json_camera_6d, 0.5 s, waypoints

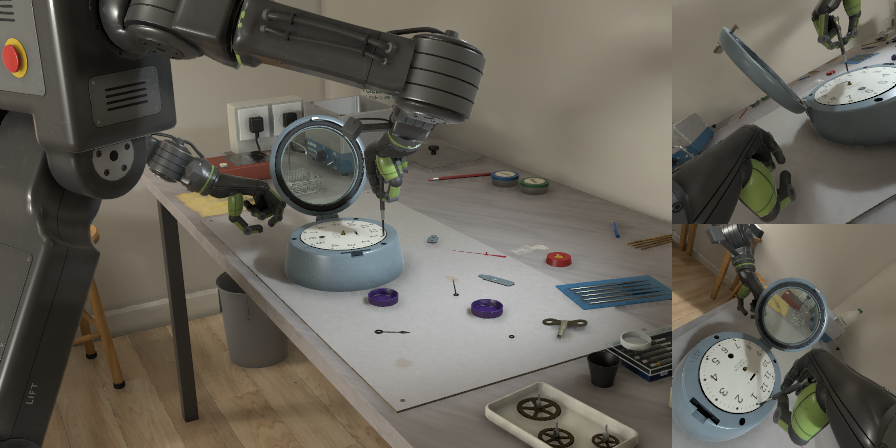R 80 -40 1410, 6 90 44, -38 -38 84, 0, tips 17 35 107, 19 53 108, 7 45 63, -10 43 56, -22 41 51. L -129 13 1586, 40 89 22, -86 45 -23, 3, tips 17 -34 107, 18 -60 107, 6 -43 74, -10 -40 66, -21 -39 59. Base. Camera 554, -4 -94 -33
{"right": {"position": [0.080, -0.040, 1.410], "rotation": [-0.923, 0.213, -0.319, -0.380, -0.384, 0.841], "gripper": 0.000, "thumb": [0.017, 0.035, 0.107], "index": [0.019, 0.053, 0.108], "middle": [0.007, 0.045, 0.063], "ring": [-0.010, 0.043, 0.056], "little": [-0.022, 0.041, 0.051]}, "left": {"position": [-0.129, 0.013, 1.586], "rotation": [0.304, 0.098, -0.947, -0.864, 0.447, -0.231], "gripper": 0.003, "thumb": [0.017, -0.034, 0.107], "index": [0.018, -0.060, 0.107], "middle": [0.006, -0.043, 0.074], "ring": [-0.010, -0.040, 0.066], "little": [-0.021, -0.039, 0.059]}, "base": [0.000, 0.000, 0.000]}

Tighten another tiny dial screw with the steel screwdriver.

{"right": {"position": [0.079, -0.038, 1.410], "rotation": [-0.972, 0.021, 0.236, 0.206, -0.419, 0.884], "gripper": 0.000, "thumb": [0.019, 0.048, 0.100], "index": [0.022, 0.040, 0.099], "middle": [0.007, 0.045, 0.063], "ring": [-0.011, 0.043, 0.056], "little": [-0.021, 0.041, 0.052]}, "left": {"position": [-0.129, 0.013, 1.585], "rotation": [0.305, 0.098, -0.947, -0.864, 0.447, -0.231], "gripper": 0.003, "thumb": [0.017, -0.034, 0.107], "index": [0.018, -0.060, 0.107], "middle": [0.006, -0.043, 0.073], "ring": [-0.010, -0.040, 0.066], "little": [-0.021, -0.039, 0.059]}, "base": [0.000, 0.000, 0.000]}
